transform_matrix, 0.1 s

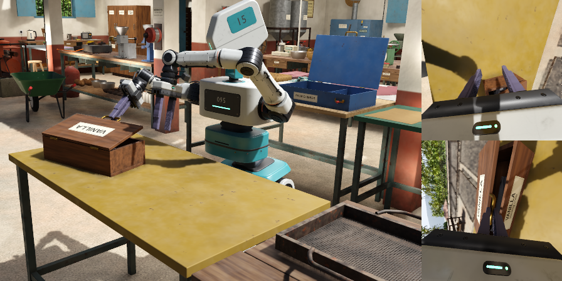R 477 -315 964, 80 15 -59, -57 -11 -81, 9. L 468 -13 976, 25 5 -97, 95 18 26, 60. Base. Camera 1539 1243 1379, -70 -66 -27, -69 73 2
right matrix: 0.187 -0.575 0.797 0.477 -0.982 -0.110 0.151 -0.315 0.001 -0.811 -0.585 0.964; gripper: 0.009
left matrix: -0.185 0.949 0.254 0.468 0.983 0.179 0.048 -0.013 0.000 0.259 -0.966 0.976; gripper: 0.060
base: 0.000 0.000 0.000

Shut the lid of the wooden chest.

right matrix: 0.187 -0.574 0.797 0.469 -0.982 -0.107 0.154 -0.317 -0.003 -0.812 -0.584 0.929; gripper: 0.000
left matrix: -0.185 0.949 0.255 0.468 0.983 0.179 0.049 -0.013 0.001 0.259 -0.966 0.976
